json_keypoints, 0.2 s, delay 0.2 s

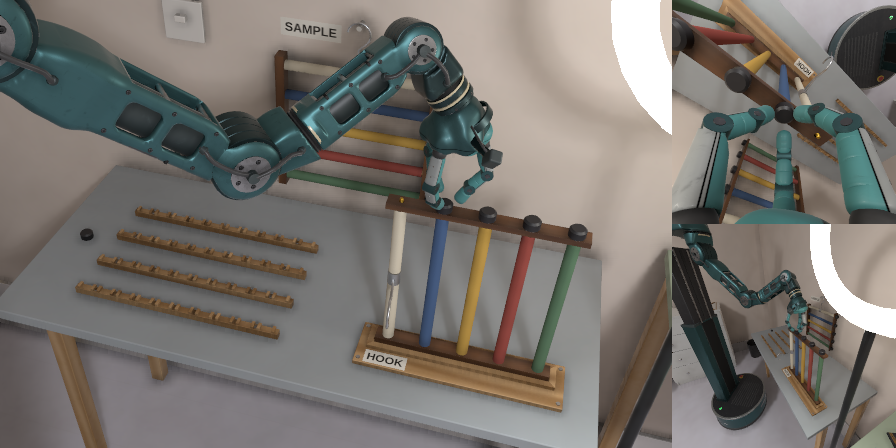R 617 -139 1079, -1 0 -100, -73 68 1, 26, tips 0 -21 152, 18 11 152, -19 11 152. Base. Camera -49 -744 1759, 47 61 -64, 80 -59 2
{"arm": {"points": [618.2, -139.7, 1199.4, 634.3, -155.0, 1079.3, 600.6, -123.8, 1079.6], "thumb": [0.0, -21.1, 152.4], "index": [18.4, 10.6, 152.1], "middle": [-18.5, 10.7, 152.2]}, "base": [0.0, 0.0, 0.000]}

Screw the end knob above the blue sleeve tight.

{"arm": {"points": [617.4, -141.1, 1196.4, 638.3, -150.8, 1076.4, 596.5, -130.8, 1076.4], "thumb": [0.0, -21.1, 152.5], "index": [18.0, 10.3, 151.7], "middle": [-18.0, 10.3, 151.7]}}
